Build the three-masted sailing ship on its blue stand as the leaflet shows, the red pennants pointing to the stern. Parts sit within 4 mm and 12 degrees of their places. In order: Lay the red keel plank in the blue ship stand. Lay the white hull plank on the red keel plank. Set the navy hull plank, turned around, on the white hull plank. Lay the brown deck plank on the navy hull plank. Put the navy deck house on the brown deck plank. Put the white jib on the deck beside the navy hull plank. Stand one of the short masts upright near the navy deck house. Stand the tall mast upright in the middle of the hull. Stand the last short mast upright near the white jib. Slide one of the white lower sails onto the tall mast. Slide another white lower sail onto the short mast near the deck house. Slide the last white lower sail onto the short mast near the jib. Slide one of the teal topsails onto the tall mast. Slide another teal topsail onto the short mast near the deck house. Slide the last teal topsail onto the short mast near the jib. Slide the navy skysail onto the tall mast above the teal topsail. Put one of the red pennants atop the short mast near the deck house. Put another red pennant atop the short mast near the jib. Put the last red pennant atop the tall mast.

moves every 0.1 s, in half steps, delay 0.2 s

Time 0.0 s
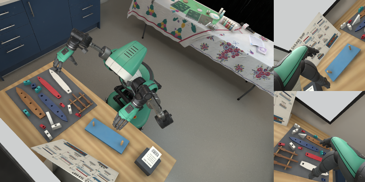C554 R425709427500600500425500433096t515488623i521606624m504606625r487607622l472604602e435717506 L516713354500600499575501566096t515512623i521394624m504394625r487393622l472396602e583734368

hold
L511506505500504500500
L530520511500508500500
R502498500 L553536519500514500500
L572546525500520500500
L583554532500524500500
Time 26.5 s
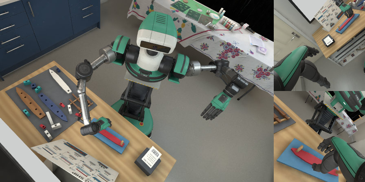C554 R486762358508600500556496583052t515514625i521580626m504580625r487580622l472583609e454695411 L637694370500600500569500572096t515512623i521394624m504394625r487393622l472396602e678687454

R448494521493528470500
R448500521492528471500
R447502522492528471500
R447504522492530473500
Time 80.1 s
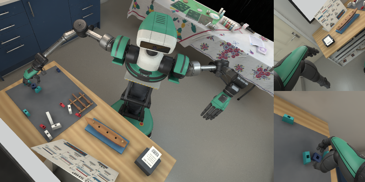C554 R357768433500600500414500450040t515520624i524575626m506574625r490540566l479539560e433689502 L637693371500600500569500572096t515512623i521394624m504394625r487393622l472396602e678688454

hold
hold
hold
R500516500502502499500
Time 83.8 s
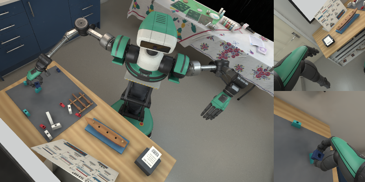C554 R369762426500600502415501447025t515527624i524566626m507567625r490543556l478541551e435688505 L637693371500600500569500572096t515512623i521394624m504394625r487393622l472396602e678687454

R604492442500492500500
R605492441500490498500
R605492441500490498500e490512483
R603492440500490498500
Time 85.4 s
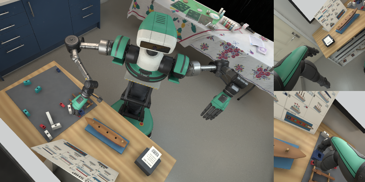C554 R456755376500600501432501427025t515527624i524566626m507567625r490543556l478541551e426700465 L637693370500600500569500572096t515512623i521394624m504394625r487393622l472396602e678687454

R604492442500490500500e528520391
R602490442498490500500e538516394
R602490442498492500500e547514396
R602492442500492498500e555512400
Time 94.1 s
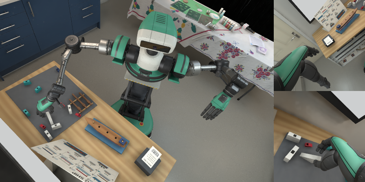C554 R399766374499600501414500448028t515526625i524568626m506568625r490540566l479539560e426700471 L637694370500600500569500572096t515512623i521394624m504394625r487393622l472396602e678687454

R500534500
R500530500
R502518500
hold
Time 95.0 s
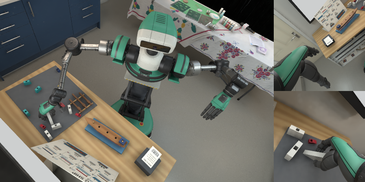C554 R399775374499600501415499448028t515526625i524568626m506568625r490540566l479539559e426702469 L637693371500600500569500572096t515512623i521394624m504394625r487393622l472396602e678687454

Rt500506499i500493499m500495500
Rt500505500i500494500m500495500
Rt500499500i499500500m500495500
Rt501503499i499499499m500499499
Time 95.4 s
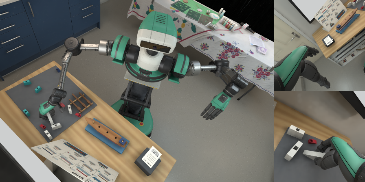C554 R399775374499600501415499448015t515532624i524561625m506563625r490540566l479539559e426702469 L637694370500600500569500572096t515512623i521394624m504394625r487393622l472396602e678687454

Rt501510497i499497498m500497498r500500498l500500498
Rt501516495i499494498m500496497r500500497l501500497
Rm500495497r500500497
R500496500i499492498m499494498r500500497l501501497
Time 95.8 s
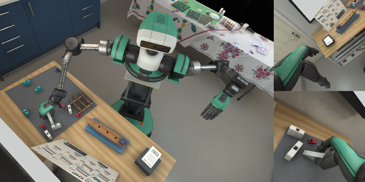C554 R399775374499600501415499448013t515532624i524560625m506561625r490540565l479539558e426702469 L637694370500600500569500572096t515512623i521394624m504394625r487393622l472396602e678687454

R500486500m499493498r500500497
R500474500r500500497l500500498
R500468500r500500497l500500498
R502472500
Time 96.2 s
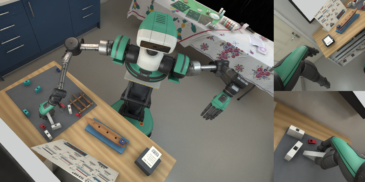C554 R399773374499600501415499448012t515533624i524560625m506561625r490540561l479540555e426701470 L637694370500600500569500572096t515512623i521394624m504394625r487393622l472396602e678687454

R500482502r500501497l500501498
hold
hold
Rr499501499l500501499
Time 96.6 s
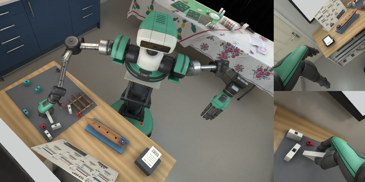C554 R399768374499600501415499448012t515533624i524560625m506561625r490541558l479540553e426700471 L637694371500600500569500572096t515512623i521394624m504394625r487393622l472396602e678687454

R500496500
R500480500
R500462500r500501499
R502448500
R502442500
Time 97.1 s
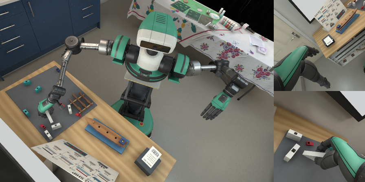C554 R399767374499600501415499448012t515533624i524560625m506561625r490542557l478541551e426700471 L637694370500600500569500572096t515512623i521394624m504394625r487393622l472396602e678687454

R500438500
R500436500
R500436500
R500438500
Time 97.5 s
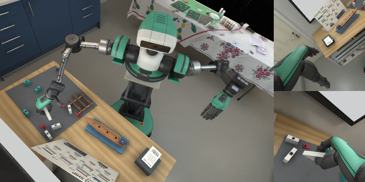C554 R399754374499600501415499448012t515533624i524560625m506561625r490542556l478541551e426698473 L637694371500600500569500572096t515512623i521394624m504394625r487393622l472396602e678687454

R500448500
R500462500
R500478500
hold
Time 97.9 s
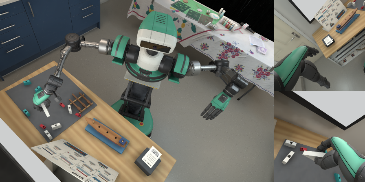C554 R399743374499600501414499448012t515533624i524560625m506561625r490542556l478541551e426696473 L637694371500600500569500572096t515512623i521394624m504394625r487393622l472396602e678687454

hold
hold
R502500500500498500500
R504504501500496500500
R510510500500490500500
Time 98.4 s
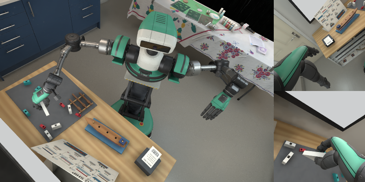C554 R399741374499600501415500448012t515533624i524560625m506561625r490542556l478541551e426696473 L637694370500600500569500572096t515512623i521394624m504394625r487393622l472396602e678687454

R518516500500482500500
R527520498500474500500
R535526500500464500500
R543530500500456500500
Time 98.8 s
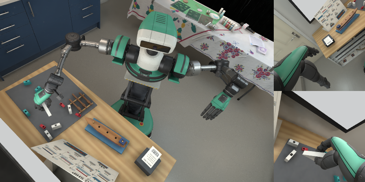C554 R402743374499600501420500440012t515533624i524560625m506561625r490542556l478541551e426696474 L637694370500600500569500572096t515512623i521394624m504394625r487393622l472396602e678687454

R547530501500450500500
R549526501499448498500
R545522502499446498500
R543518502500446500500
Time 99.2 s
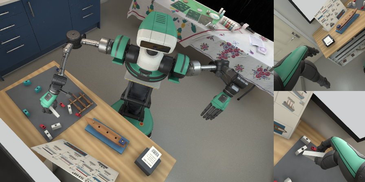C554 R411749374499600501443500418012t515533624i524560625m506561625r490542556l478541551e426695479 L637694371500600500569500572096t515512623i521394624m504394625r487393622l472396602e678687454

R541516501500448500500
R539514501500450500500
R537510501498450500500
R535506500498448500500
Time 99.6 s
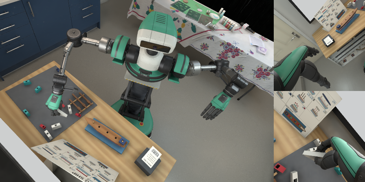C554 R421754374499600501481501402012t515533624i524560625m506561625r490542556l478541551e427694482 L637694370500600500569500572096t515512623i521394624m504394625r487393622l472396602e678687454

R534506502500448500500
R535506500500446500500
R535506500500442500500
R535504498500438500500t500512496m500493497r500501499
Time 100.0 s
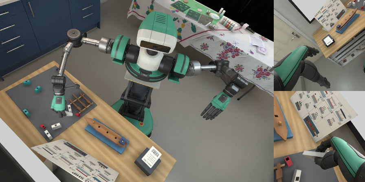C554 R427755375500600500513500401012t515533624i524560625m506561625r490542556l478541551e426694481 L637693371500600500569500572096t515512623i521394624m504394625r487393622l472396602e678687454

R539502499500434498500
R542500498500426498500
R546498497498418500500e498514440
R549496493498410500500e501512426
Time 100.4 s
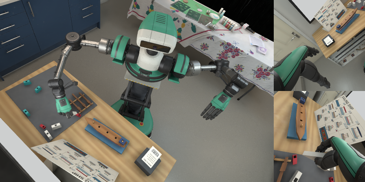C554 R435756374501600501555500417012t514533624i524559625m506561625r490543556l478541551e426697476 L637693371500600500569500572096t515512623i521394624m504394625r487393622l472396602e678687454

R554492490498404500500e507514411
R558494489500398500500e514514398
R559490487500398500500e521504392
R559488487500404500500e527498393
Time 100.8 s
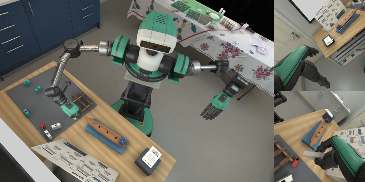C554 R447755373502600500597498476012t514533624i524559625m506561625r490543556l478541551e427701457 L637693371500600500569500572096t515512623i521394624m504394625r487393622l472396602e678687455

R557484487500410500500e533492403
R554484488502418500500e537486412
R552484488502426500500t502513496e539480423
R550486489500434500500e536478435
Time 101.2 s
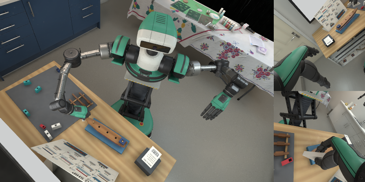C554 R458752370503600502592497540012t514533624i524559625m506561625r490543556l478541551e433699437 L637693370500600500569500572096t515512623i521394624m504394625r487393622l472396602e678687454

R545486492500442500500e533478446
R541486493500450500500e531480454
R534486496500460500500e524482467
R526490496500470500500e521484474
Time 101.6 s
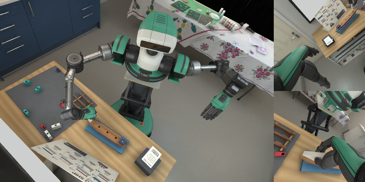C554 R468749368502600504567496574012t515533624i524559625m506561625r490543556l478541551e440695426 L637693370500600500569500572096t515512623i521394624m504394625r487393622l472396602e678687455

R517494498502480500500e514492485
R509494498e509494490
Re502498499
hold
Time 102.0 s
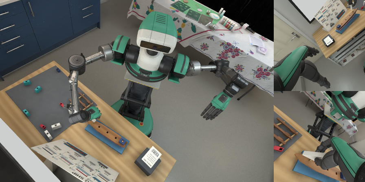C554 R472747367501600504555496584012t515533624i524559625m506560625r490543556l478541551e443693422 L637694370500600500569500572096t515512623i521394624m504394625r487393622l472396602e678687454

hold
hold
R500510500498498500500
R500518500
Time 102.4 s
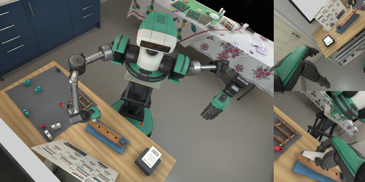C554 R472747367501600505555495584012t515533624i524559625m506560625r490543556l478541551e443692422 L637693371500600500569500572096t515512623i521394624m504394625r487393622l472396602e678687454

R500522502
R500518502
R500510500
hold
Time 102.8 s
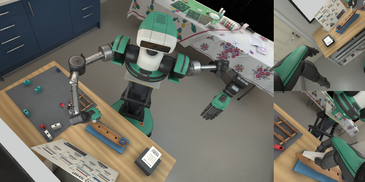C554 R472751368502600504554496584012t515533624i524559625m506560625r490543556l478541551e443694422 L637694370500600500569500572096t515512623i521394624m504394625r487393622l472396602e678687454

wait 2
R498500501501500502500
R493500503503502505500
R496504501503502505500
R498510501
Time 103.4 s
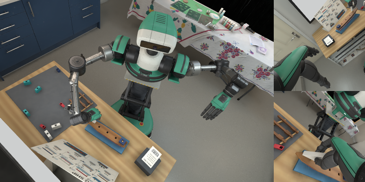C554 R471752368501600504554496584012t515533624i524559625m506560625r490543556l478541551e443694421 L637694370500600500569500572096t515512623i521394624m504394625r487393622l472396602e678687455

R500518500
R500522500
R500516500
hold
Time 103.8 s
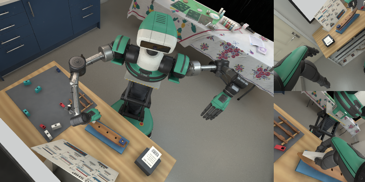C554 R471754368499600505555496584012t515533624i524559625m506560625r490543556l478541551e444695421 L637694370500600500569500572096t515512623i521394624m504394625r487393622l472396602e678687454

hold
hold
hold
R500508500
R500516502
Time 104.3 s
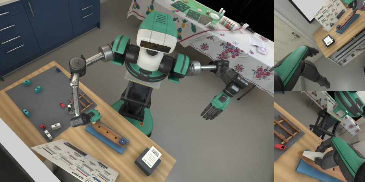C554 R471756368499600505555496584012t515533624i524559625m506560625r490543556l478541551e444696421 L637694370500600500569500572096t515512623i521394624m504394625r487393622l472396602e678687455

R500514502
hold
R500500500
hold
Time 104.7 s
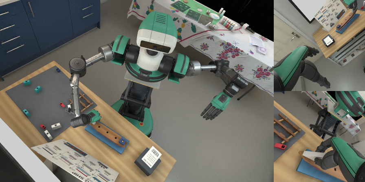C554 R471758368499600505555496584012t515533624i524559625m506560625r490543556l478541551e444697421 L637694370500600500569500572096t515512623i521394624m504394625r487393622l472396602e678687454

Rt502510497i499495498m500495498
R500500500t501503499i500498499m500498499
Rt500499500i500501500m500501500
Ri500501500m500502500
Rt500499500i500502500m500502500
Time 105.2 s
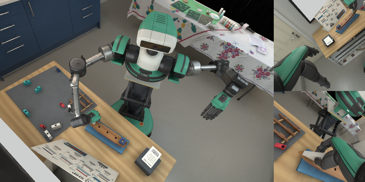C554 R471758368499600505555496584014t515531624i524560625m507561625r490543556l478541551e444697421 L637694370500600500569500572096t515512623i521394624m504394625r487393622l472396602e678687454

Rt500498500i500502500m500502500
Rt500495500i500506500m500505500r500499501l500499501
Rt500496500r500499502l500499504
Rr500498506l500499503
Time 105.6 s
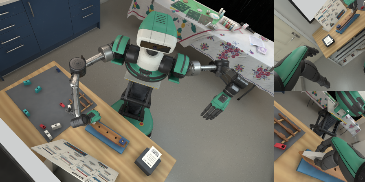C554 R471758368499600505555496584018t515530624i524562625m507563625r490543556l478541551e444697421 L637694370500600500569500572096t515512623i521394624m504394625r487393622l472396602e678687455

Rr500499504l501499506
R500496500
R500480500r500498503l501499504
R500462500r500498503e498480501
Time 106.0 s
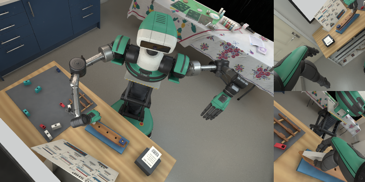C554 R471758368499600505555496584026t515526624i524567625m507567625r490541561l479540557e444697421 L637694370500600500569500572096t515512623i521394624m504394625r487393622l472396602e678687454

R500446502r500499503e498472501
R500440502
R502446500r500501501
R502462500r500501501
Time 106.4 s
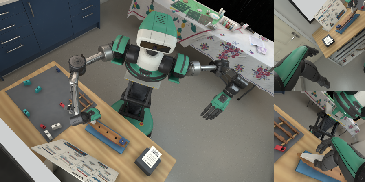C554 R471750368499600505555496584026t515526624i524567625m507567625r490539564l479539559e443694421 L637693370500600500569500572096t515512623i521394624m504394625r487393622l472396602e678687454

R500478500r500501501
hold
Rr500500501
hold
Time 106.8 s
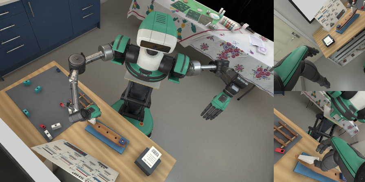C554 R471743368499600505555496584026t515526624i524567625m507567625r490540566l479539559e443691422 L637694370500600500569500572096t515512623i521394624m504394625r487393622l472396602e678687455

R499500504t500502500i500497500m500497500
R493498519499502498500t501503500i500499500m500499500
R483498539495504495500t501507499i499497499m500497499r500500498l500500499
R470514565492504492500t501500500i500499500m500499500r499500500l500500501
R464532582490506489500t500504499i500497499m500497499r500500499l500500499
R460544589491506488500t499499501i500500501m500500501r500500501l500500501e446514606
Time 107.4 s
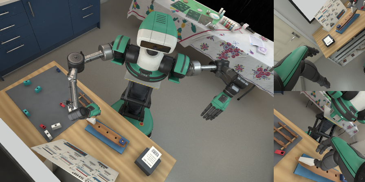C554 R469743371501600504556496583021t515530624i524565625m507565625r490540566l479539559e440691426 L637694370500600500569500572096t515512623i521394624m504394625r487393622l472396602e678687455

R460546589491506488500t500503500i500499500m500499500l501500500e455510611
R460548591491506488500t500498501i500501501m500501501l500500501
R460546589490508489500
R460548591490508489500
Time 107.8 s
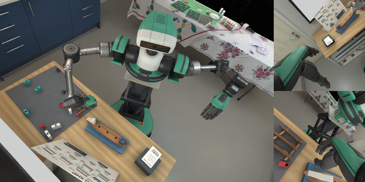C554 R462751389508600496559498581018t515531624i524564625m507564625r490540566l479539560e429694447 L637694371500600500569500572096t515512623i521394624m504394625r487393622l472396602e678688454

R462550590490506489500t500499500
R464552584491506488500
R468554573490506489500
R478548548494504492500
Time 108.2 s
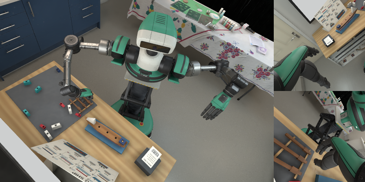C554 R454762409516598487563500578020t515530625i524564626m507564626r490540566l478539560e426697476 L637693371500600500569500572096t515512623i521394624m504394625r487393622l472396602e678688454

R488538526497502497500
R496524509
R498508501500500500500
hold
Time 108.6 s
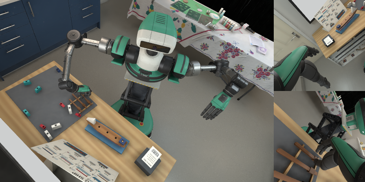C554 R450770418521596482565500576020t515529625i524564626m507564626r490540566l478539560e427697482 L637693371500600500569500572096t515512623i521394624m504394625r487393622l472396602e678688454

R500498500
R500502500
R498514501502500500500
R495528503
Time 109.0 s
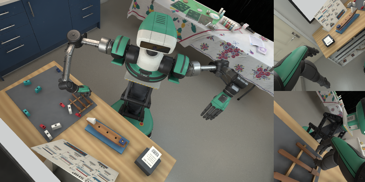C554 R450772418521596482565500576020t515529625i524564626m507564626r490540566l478539560e427697483 L637693371500600500569500572096t515512623i521394624m504394625r487393622l472396602e678688454

R495534503502500500500
R500532502
R500520500
hold
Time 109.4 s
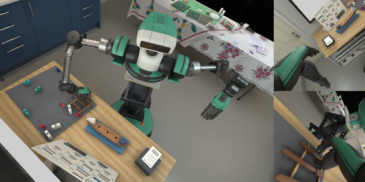C554 R449778419521596483565499576020t515529625i524564626m507564626r490540566l478539560e426698480 L637694370500600500569500572096t515512623i521394624m504394625r487393622l472396602e678688454

hold
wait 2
Rt500503500i500496500m500496500
Rt500505500i500493500m500494500
Rt500505500m500494500
